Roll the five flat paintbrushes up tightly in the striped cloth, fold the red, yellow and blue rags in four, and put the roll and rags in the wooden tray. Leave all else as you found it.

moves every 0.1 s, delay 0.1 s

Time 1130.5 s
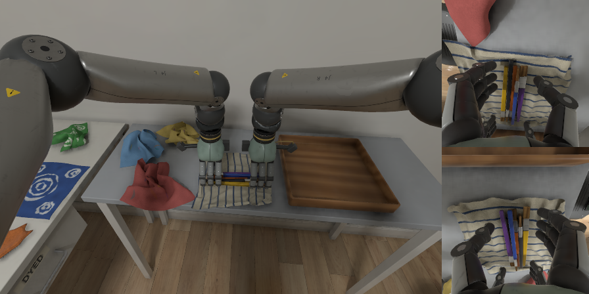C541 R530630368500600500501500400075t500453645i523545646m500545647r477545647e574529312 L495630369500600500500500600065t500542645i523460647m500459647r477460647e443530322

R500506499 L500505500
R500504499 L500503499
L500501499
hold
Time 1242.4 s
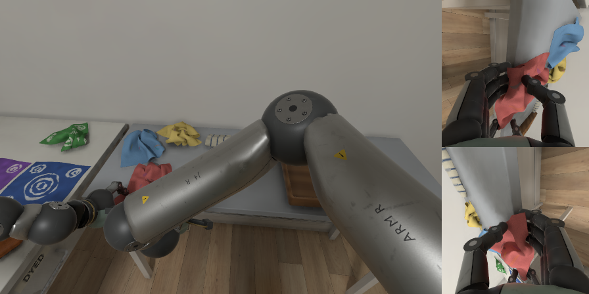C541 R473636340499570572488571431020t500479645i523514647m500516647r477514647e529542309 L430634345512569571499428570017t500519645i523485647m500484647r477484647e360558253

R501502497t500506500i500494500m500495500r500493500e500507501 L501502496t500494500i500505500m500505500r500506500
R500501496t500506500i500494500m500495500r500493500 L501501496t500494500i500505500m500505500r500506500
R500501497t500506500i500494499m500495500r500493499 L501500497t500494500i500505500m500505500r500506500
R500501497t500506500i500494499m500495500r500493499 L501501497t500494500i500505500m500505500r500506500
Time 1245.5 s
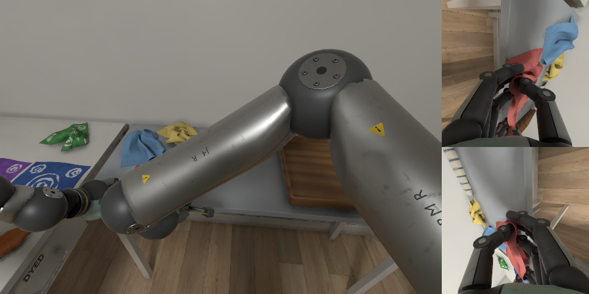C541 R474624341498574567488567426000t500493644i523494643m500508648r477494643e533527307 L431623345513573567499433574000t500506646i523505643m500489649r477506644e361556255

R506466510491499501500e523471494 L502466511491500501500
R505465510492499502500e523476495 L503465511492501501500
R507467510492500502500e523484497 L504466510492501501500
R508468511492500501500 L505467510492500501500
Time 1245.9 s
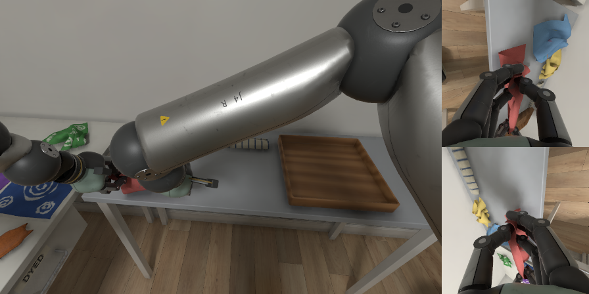C541 R476610345496582558489557419000t500494644i523494643m500509648r477494643e544515305 L431609349513581557500443582000t500506646i523505643m500489649r477506644e363549265

R510469512492498501500 L507467510492499500500
R512468512492496501500 L509468508492498500500e514476523
R515469512493495501500 L511469507493497500500e516470520
R515470511493494501500 L511470506493496500500e517466516
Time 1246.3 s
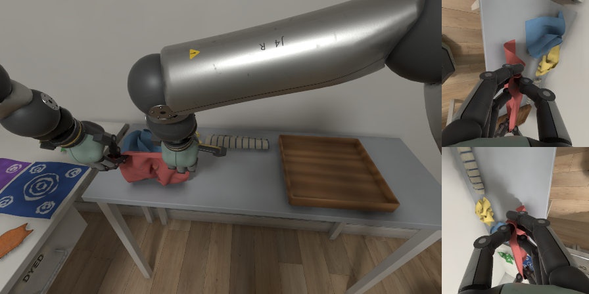C541 R479596351493588547491546412000t500494644i523494643m500509648r477494643e554509303 L434595353513588546499453588000t500506646i523505643m500489649r477505644e369539275

R516471512493494501500 L512471505493495499500e519464513
R517472513493495501500 L512471504493495499500e521463511
R518472513492495501500 L513471504493496499500e524462509
R519473513492494501500 L515473504492496500500e526462508
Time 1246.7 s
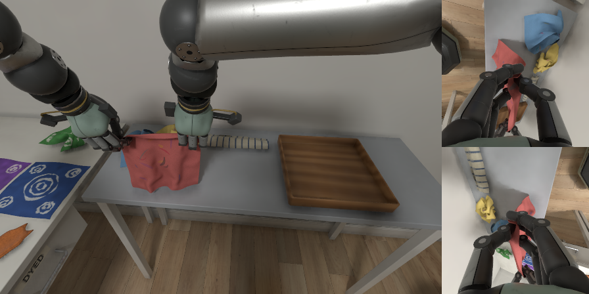C541 R485584357488592537498537407000t500494644i523494643m500509648r477494644e563506302 L439583356512592538493463593000t500506646i523505643m500489649r477504645e376524281

R523475513492494501500 L519475503492495499500e530463508
R526479514493493501500 L522479501493494499500e531465506
R529483514493491500500 L526483499493492499500e533467505
R530488513494489499500e499493495 L530487498494490499500e532474508
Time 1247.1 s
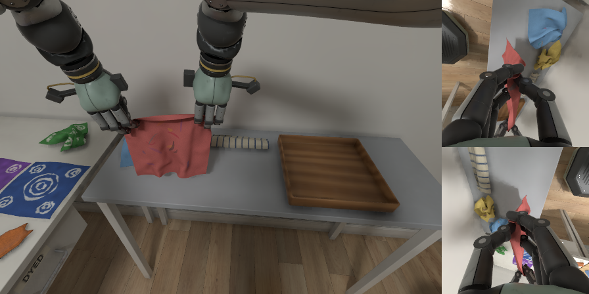C541 R494573363483596524508525404000t500494644i523494643m500509648r477495644e567503299 L447572357511596528486474595000t500506645i523505643m500489649r477504645e389507284

R532492514495489498500e497491494 L533491497495490498500e530483512
R532495514495489498500e495495497 L534495495495490498500e528489514
R532498513495489498500 L533497495495490498500e529488511
R533498513495489498500 L534498495495490499500e531488510
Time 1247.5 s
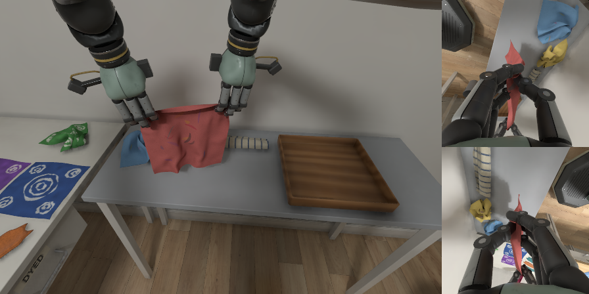C541 R506569369482598513524517405000t500494644i523494643m500509648r477496644e566500297 L461568356509597521471483594000t500505645i523505643m500489649r477503645e401498288

R530498511495491499500 L531498495496491499500e526493510
R525498509496492499500 L526499495496493499500e521497510
R519499506498494499500 L518499496497495498500
R512500504499497499500 L511500497498497499500
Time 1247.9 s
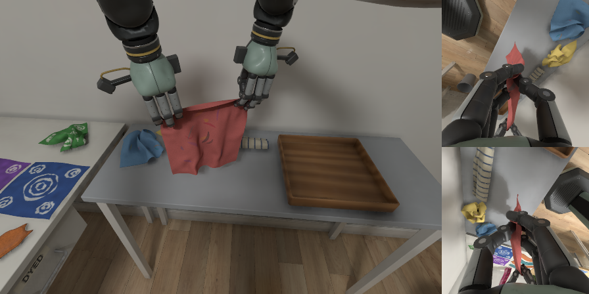C541 R518568374482598503539510409000t500494644i523494643m500509648r477496645e561501298 L474567355508598515459489590000t500505645i523505643m500489649r477503645e413494291

R507500501 L505500497
R504500500500500499500
hold
hold
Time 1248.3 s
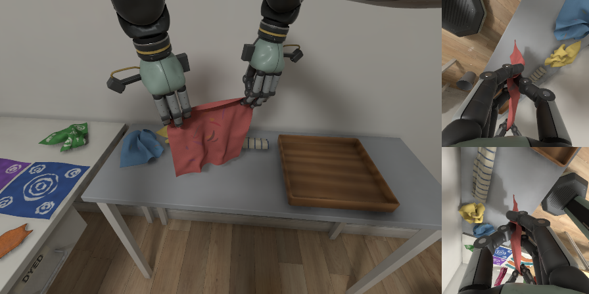C541 R521567375483598501543508410000t500494644i523494643m500509648r477496645e560501298 L477567354509599514456491589000t500505645i523505643m500489649r477503645e416494293

hold
hold
R502501499
hold
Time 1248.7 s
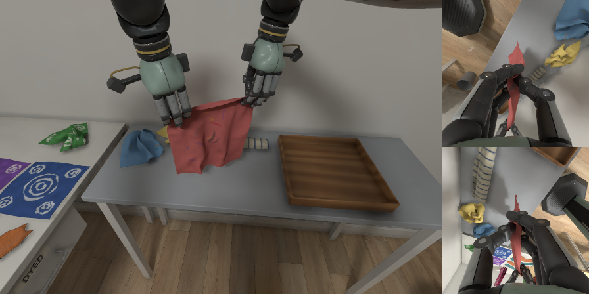C541 R521567375483598501543508410000t500494644i523494643m500509648r477496645e559501298 L477567354509599514456491589000t500505645i523505643m500489649r477503645e416494293

hold
hold
hold
hold
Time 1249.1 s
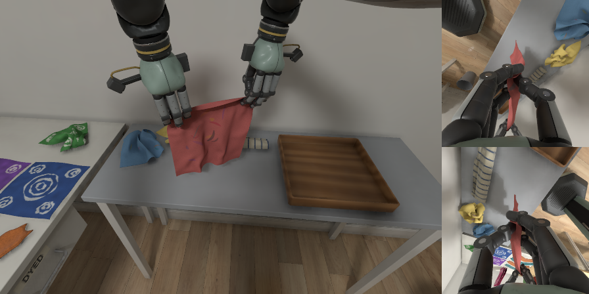C541 R521567375483598501543508410000t500494644i523494643m500509648r477496645e559501298 L477567354509599514456491589000t500505645i523505643m500489649r477503645e416494293

hold
hold
hold
hold
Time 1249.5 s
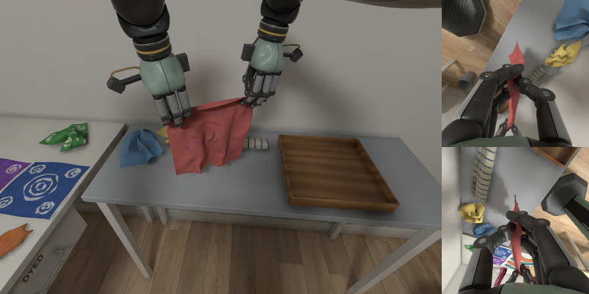C541 R521567375483598501543508410000t500494644i523494643m500509648r477496645e559501298 L477567354509599514456491589000t500505645i523505643m500489649r477503645e416494293

hold
R502502498501500499500 L500502496500499500500
R502503496 L501503494500498500500
R501505493501498498500 L502506489500497501500
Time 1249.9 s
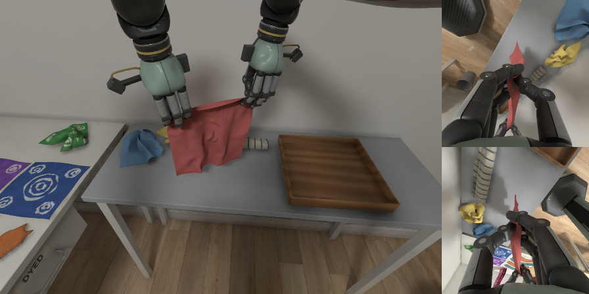C541 R521568375483599501543509410000t500494644i523494643m500509648r477496645e560501298 L477567354509599514455491589000t500505645i523505643m500489649r477503645e416494292

R500506492501497497500 L503508486499496501500
R500507491501497497500 L503508484499496501500
R500506490501497498500 L503508485499496501500e502497498
R500504492501498498500 L503506489e504494496
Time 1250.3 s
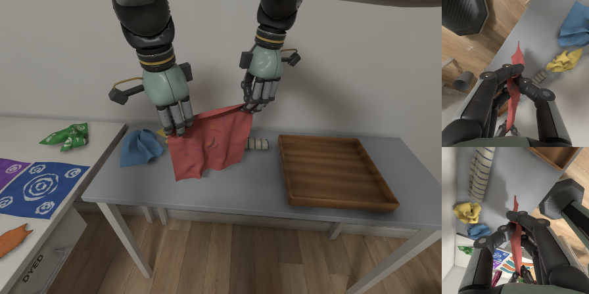C541 R520570372486599502548508412000t500494644i523494643m500509648r477496645e562500297 L479570349506599513450492586000t500505645i523505643m500489649r477503645e415494293

R501503495501499498500 L503504492500499501500e504496497
L501502495e503499500
R500501498
hold
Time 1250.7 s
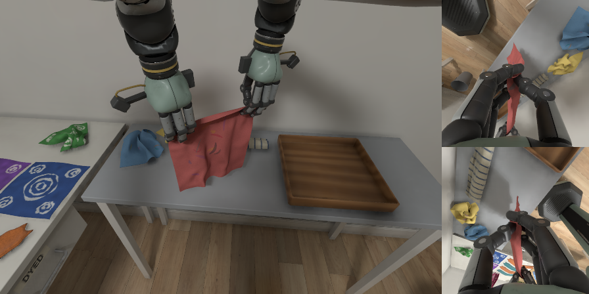C541 R520571370488599503549508413000t500494644i523494643m500509648r477496645e563499297 L479571346505599513448491585000t500505645i523505643m500489649r477503645e416492291

hold
hold
hold
hold
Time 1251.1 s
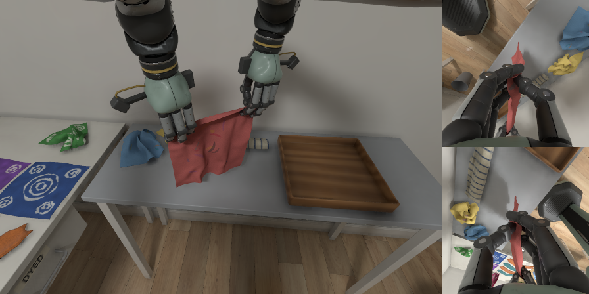C541 R520571370488599502549508413000t500494644i523494643m500509648r477496645e564499296 L479571346505599513448491585000t500505645i523505643m500489649r477503645e416492291

hold
B501499500
B508495500
B521487500
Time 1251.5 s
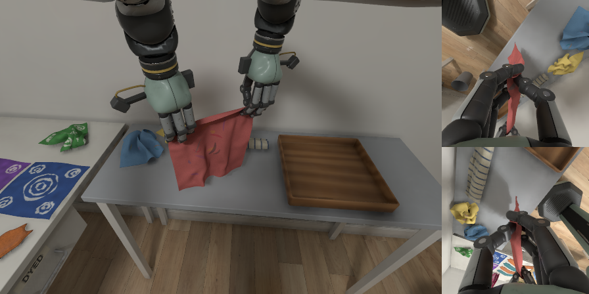C541 R520571370488599503549508413000t500494644i523494643m500509648r477496645e564499297 L479571346505599513449491585000t500505645i523505643m500489649r477503645e416492291

B532480500
B538476500
L504501502 B537478499
B529483499
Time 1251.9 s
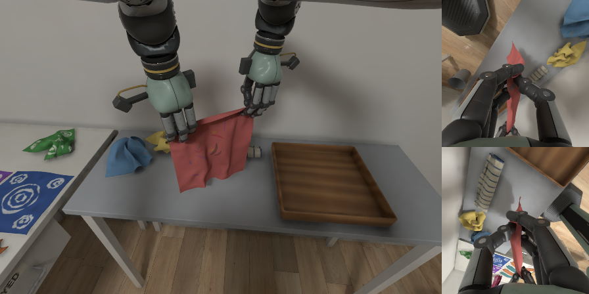C541 R520572371488599502549508413000t500494644i523494643m500509648r477496645e562500294 L480572347505599513449492585000t500505645i523505643m500489649r477503645e415492289

B515490500
hold
hold
hold
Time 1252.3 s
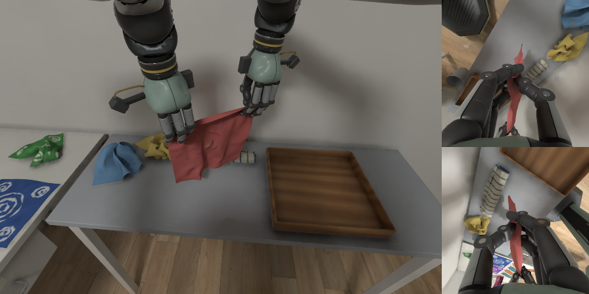C541 R520571369488599503549508413000t500494644i523494643m500509648r477496645e564499296 L479571345505599513448491585000t500505645i523505643m500489649r477503645e415492290

hold
hold
hold
hold
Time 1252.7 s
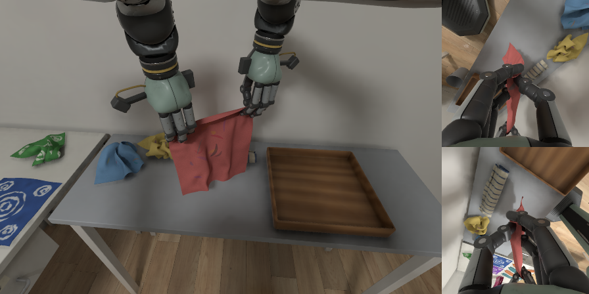C541 R520572370488599502549508413000t500494644i523494643m500509648r477496645e563499296 L479572346505599513449492585000t500505645i523505643m500489649r477503645e416492290

hold
hold
hold
hold
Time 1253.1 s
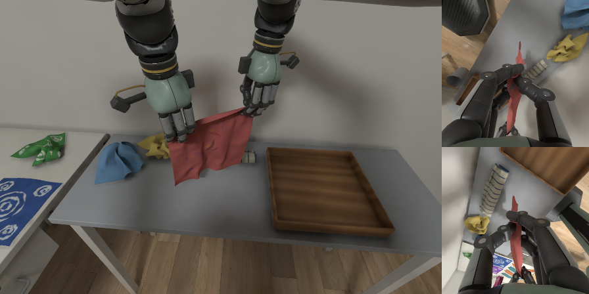C541 R520571370488599503549508413000t500494644i523494643m500509648r477496645e564499297 L479571346505599513449491585000t500505645i523505643m500489649r477503645e416492291

hold
hold
hold
hold
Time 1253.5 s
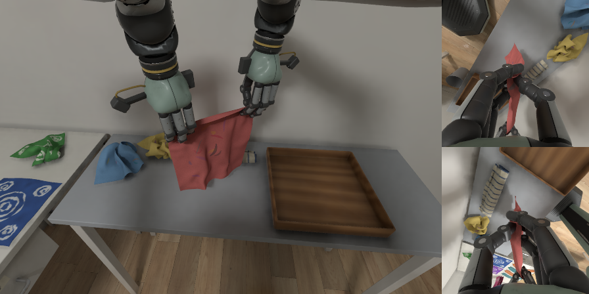C541 R520572370488599502549508413000t500494644i523494643m500509648r477496645e564499296 L479572346505599513449491585000t500505645i523505643m500489649r477503645e416492291

hold
R499500499500498500500 L501500497500499500500
R498500499500496500500 L502500495500497500500
R495501498501494500500 L502501492500493501500
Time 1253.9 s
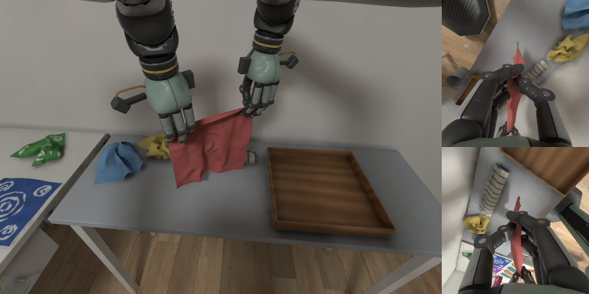C541 R520572370488599502551508414000t500494644i523494643m500509648r477496645e563499296 L479572346505599513447491585000t500505645i523505643m500489649r477503645e416492291

R493502498501491500500 L503502488500490501500
R491503499501488500500 L505503485500488501500
R489503499501486500500 L505503484500487501500
R488504499501486500500 L505503484500486501500
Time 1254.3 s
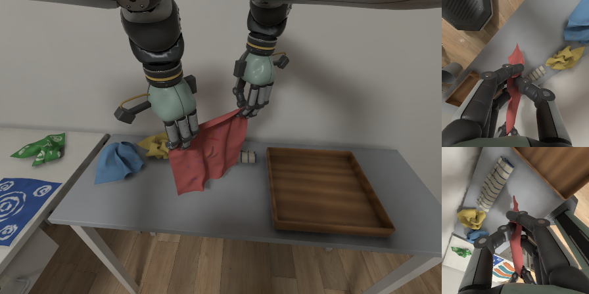C541 R516573370488599502563509423000t500494644i523494643m500509648r477495644e561499297 L481573341501599513435491576000t500505645i523505643m500489649r477504645e417492291

R488504499501486500500 L505503484500486501500e508494497
R489504499501486500500 L505504484499486501500e511490494
R490503499501486501500 L506503484499486501500e510493496
R489503498501485501500 L506503485500486501500
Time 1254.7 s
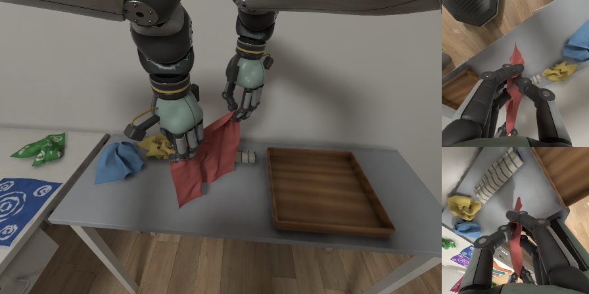C541 R511575370488599500578510438000t500494644i523494643m500509648r477494644e557500297 L483575334497599512421490560000t500505645i523505643m500489649r477505644e420489290

R489503498501486500500 L507504486500486501500
R488503498501486500500 L507504487499486501500
R488504498501486501500 L508503487499486501500
R488504497502486501500 L509503488500486502500e515495500
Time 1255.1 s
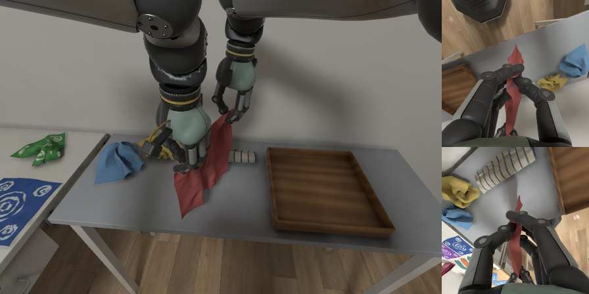C541 R505577370488599498590510457000t500494644i523494643m500509648r477494644e552501297 L486577329493599510410489542000t500505645i523505643m500489649r477505644e423489291

R488504497502486501500 L509504489500486502500e518492496
R488503496502486501500 L509504489499486501500e516495499
R488503496502486501500 L509504489499486501500
R489503497502488501500 L508503491499487501500
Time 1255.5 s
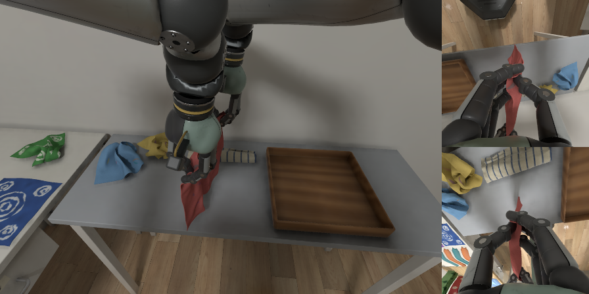C541 R500579369487599498597512477000t500494644i523494643m500509648r477494644e550502297 L489579325489599507403487522000t500504645i523505643m500489650r477505644e429487290

R491503497501489501500 L508503492499489501500
R494502497500493501500 L506502494500493501500
R497501498501496501500 L504501496500495500500
hold
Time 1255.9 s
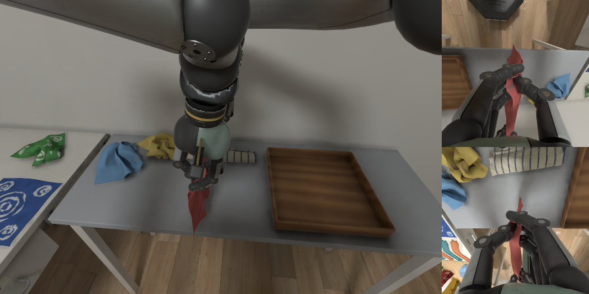C541 R496580368486599497599514491000t500494644i523494643m500509648r477494644e548502297 L492580322486599505401486508000t500504645i523505643m500489650r477505644e434487292

R500499499500499500500
hold
hold
R501499499
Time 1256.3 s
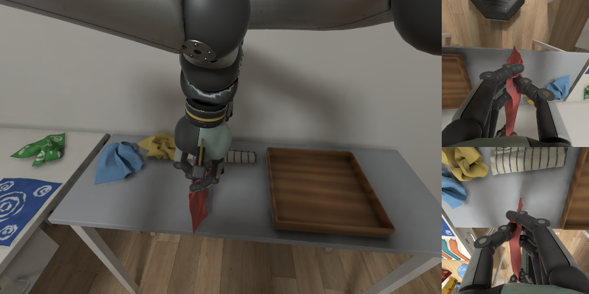C541 R496580368486599497599514493000t500494644i523494643m500509648r477494644e548502297 L492580322487599504401487507000t500504645i523505643m500489650r477505644e434487292

hold
R502499499
hold
hold
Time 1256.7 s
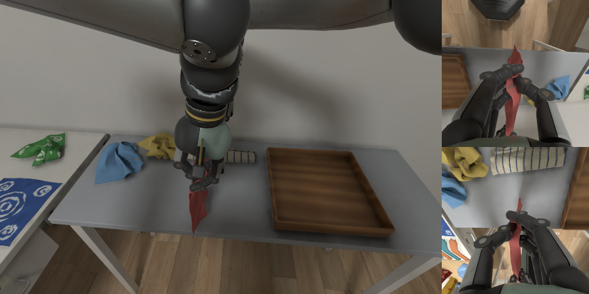C541 R496580368486599497599514492000t500494644i523494643m500509648r477494644e548502297 L492580322487599504401487507000t500504645i523505643m500489650r477505644e434487292

R501499499
hold
hold
hold
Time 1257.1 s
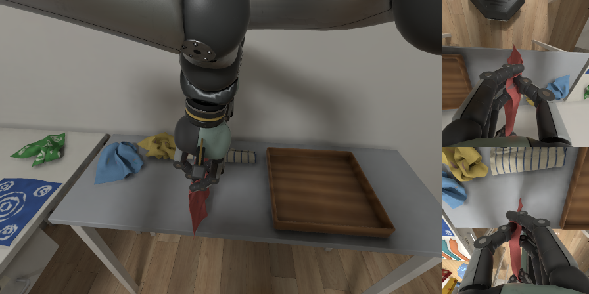C541 R496580368486599497599514492000t500494644i523494643m500509648r477494644e548502297 L492580322487599504401487507000t500504645i523505643m500489650r477505644e434487292

hold
hold
R501501499 L501501498
R502503499 L502503498
R505507498 L505507498501500501500
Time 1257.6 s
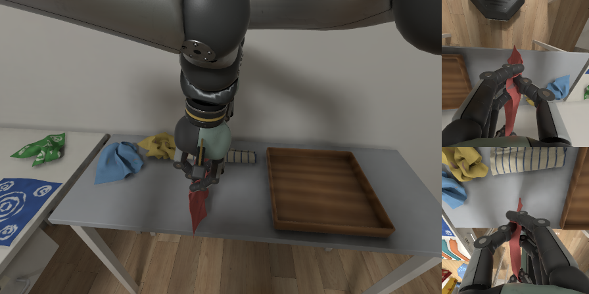C541 R496580368486599497599514492000t500494644i523494643m500509648r477494644e548502297 L492580322487599504401487507000t500504645i523505643m500489650r477505644e434488292

R507510498 L508510498
R511511497501501499500 L512512497500500500500
R514511497501501498500 L514512497500500498500
R515511497500500498500 L515511497500500497500
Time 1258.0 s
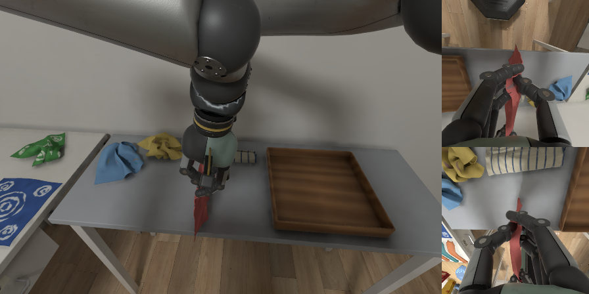C541 R499585368487599498599513492000t500494644i523494643m500509648r477494644e551502298 L496585321486599505401486507000t500504645i523505643m500489650r477505644e437489295

R515511497499499497500 L515511497500500497500
R516510498500500497500 L516511498500500497500
R516510498500500497500 L516510497500500497500e510506506
R517510497e508508507 L516510497500500497500
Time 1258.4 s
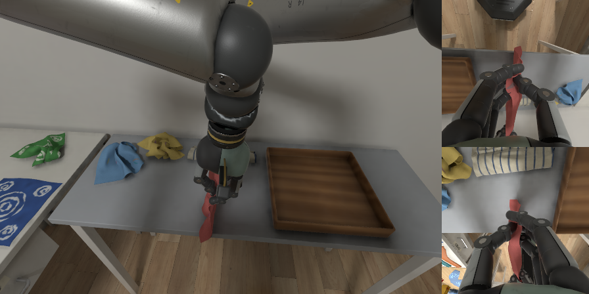C541 R506590367490600498599509492000t500494644i523494643m500509648r477494644e554502298 L502590321490599504401490507000t500504645i523505643m500489650r477505644e440493299

R516510497500500498500e509510508 L515511497
R516512497500500497500e508510508 L515512498500500498500
R515512497500500497500 L515512498500500497500
R514512498500500498500 L514512497500500497500
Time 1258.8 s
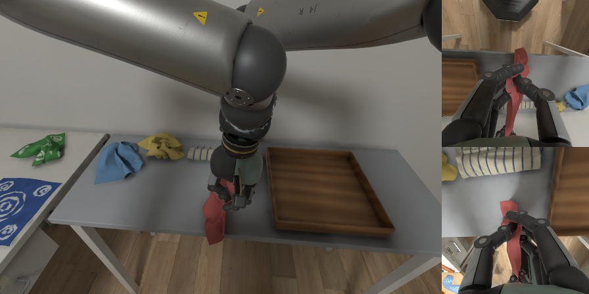C541 R513594367494600497600506492000t500494644i523494643m500509648r477494644e558505301 L509595320493600504400493507000t500504645i523505643m500489650r477505644e445495302

R514512498500500498500e507510507 L514512497500500498500
R515512497500500497500e507511507 L515512497500500498500
R515512497e507510507 L515512498500501497500
R514512498500500498500e507511507 L514512498
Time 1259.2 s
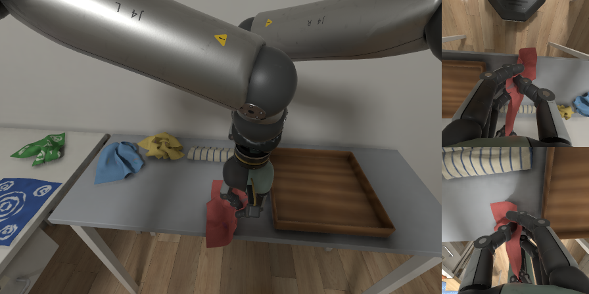C541 R519600366497600497600503492000t500494644i523494643m500509648r477494644e562508303 L515600320497600504400496507000t500504645i523505643m500489650r477505644e449499305

R514513498500500498500e507510506 L513513497500500498500
R513513497e508508505 L513513498
R513513497e511510506 L513513498
R514513498e513513507 L513513498
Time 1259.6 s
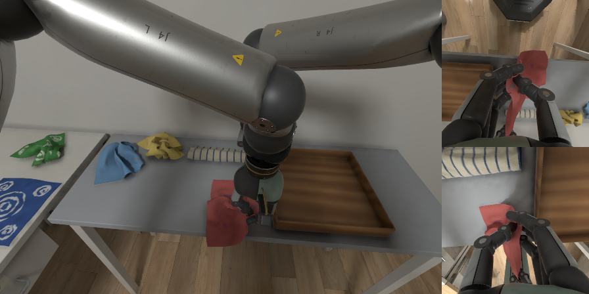C541 R525606366499600497600500492000t500494644i523494643m500509648r477494644e567511304 L521606319499600503400499507000t500504645i523505643m500489650r477505644e454503308

R514513498e511512506 L513514498
R512512497e508509504 L511512498
R509510497 L509510498
R506507498 L506507498
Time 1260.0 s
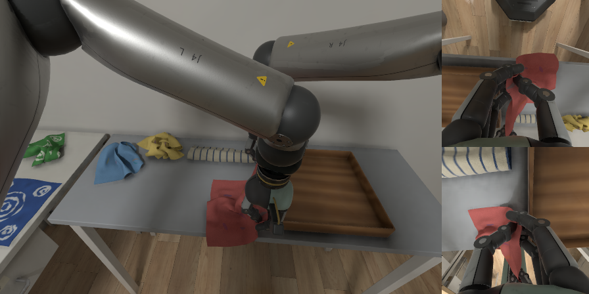C541 R531612365499600497600500492000t500494644i523494643m500509648r477494644e572515306 L527612319499600503400499507000t500504645i523505643m500489650r477505644e460506309

R503504499 L504504498
R501501499
hold
hold
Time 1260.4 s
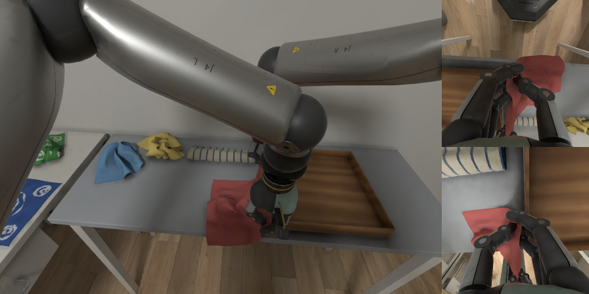C541 R533614365499600497600500492000t500494644i523494643m500509648r477494644e574516306 L529615319499600504400499507000t500504645i523505643m500489650r477505644e463508310

hold
hold
R498499499 L498499499
hold
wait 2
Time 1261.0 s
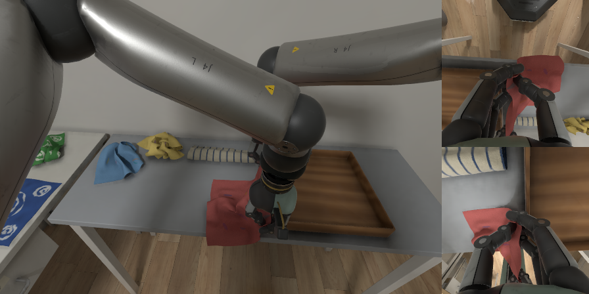C541 R532614365499600497600500492000t500494644i523494643m500509648r477494644e574516306 L529614319500600504400499507000t500504645i523505643m500489650r477505644e462508310

R498499499 L498499499
R495499499 L495499499
R490498499 L490498499
R485497500499499499500 L486497500
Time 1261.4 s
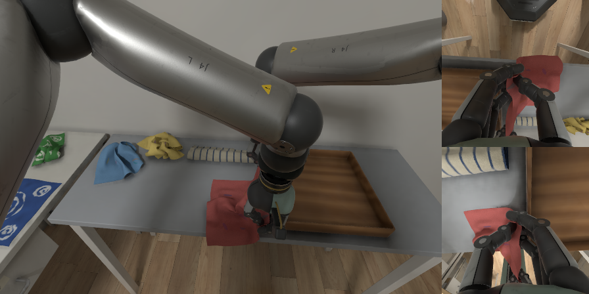C541 R531614365499600497600500492000t500494644i523494643m500509648r477494644e573516307 L527614319499600504400499507000t500504645i523505643m500489650r477505644e461508310

R482497500 L482497499500500499500
R481498500 L480498500
R480500500500500499500 L480500500500500499500e480497501
R480502500500500498500 L481501499500500498500
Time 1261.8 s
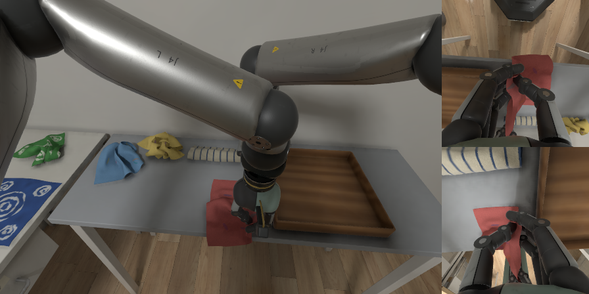C541 R524613365500600496600499493000t500494644i523494643m500509648r477494644e567516307 L520614319501600504400500507000t500504645i523505643m500489650r477505644e454507311

R481503501500500498500 L480502500500500498500
R480504501500500498500 L480505500499500498500
R481506501500500497500 L481507500499500497500
R482507501500500497500 L482507500500500497500
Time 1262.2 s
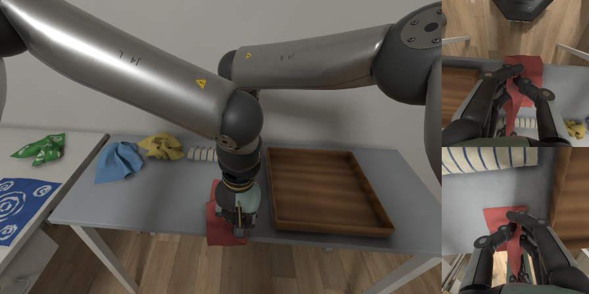C541 R515615366504600496600496493000t500494644i523494643m500509648r477494644e557519309 L512616319504600503400504507000t500504645i523505643m500489650r477505644e444507311

R483509501500500497500 L482509500500500498500
R485511500500500497500 L484511500500500498500
R487513500e480520504 L487513499500500497500e484508503
R488515500501500498500e483522504 L488514499
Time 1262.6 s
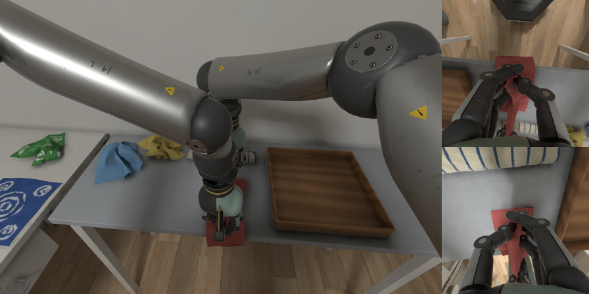C541 R508620366508600495599492493000t500494644i523494643m500509648r477494644e547523309 L505620320508600503401508507000t500504645i523505643m500489650r477505644e435510313

R491516499 L490515499500500499500
R492516498500500499500 L491516498500500499500
R494515498 L493515497500500499500
R494513498500500499500 L494513497
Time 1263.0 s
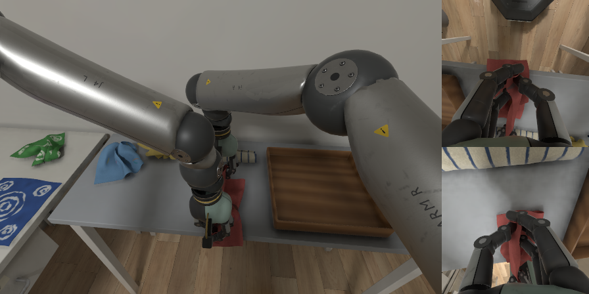C541 R503627366510599495599490493000t500494644i523494643m500509648r477494644e541531310 L500627320510599503401510508000t500504645i523505643m500489650r477505644e430514314

R498509498 L497509498
R499505498 L499505498
hold
R501500499 L500500498
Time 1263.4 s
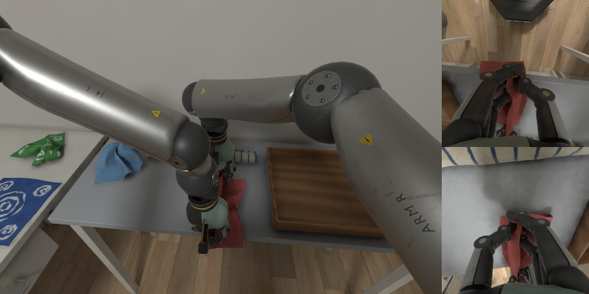C541 R502631366511599495599489493000t500494644i523494643m500509648r477494644e538534310 L499631319511599503401510508000t500504645i523505643m500489650r477505644e429517315

hold
hold
Rr500499500 L501499499i500499500r500501499
R502500499501501501500t500504497i500506501m500493496r500506501 L502500499t500495496i500494502m500510495r500495501
R501500499501501503500t500493500i500517503m500503498r500517503 L500500499500500501500t500507499i500483503m500499497r500484502
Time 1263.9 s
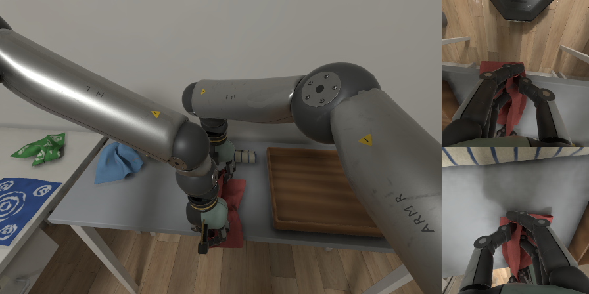C541 R502631366510599495599489493000t500494644i523494643m500509648r477494644e538534310 L499631319511599503401510508000t500504645i523505643m500489650r477504644e429517315

R498500499501500504500t500485501i500520502m500510498r500520502 L498499500500500504500t500516500i500478503m500492497r500483501
R495499499501500505500t500484502i500519502m500511499r500519502 L495498500501500506500t500518501i500481502m500491498r500481502
R493499499501500506500t500488501i500513501r500513501 L493498500501500507500r500487501
R491499499500500507500t500494500m500504500 L491499500501500507500t500506500
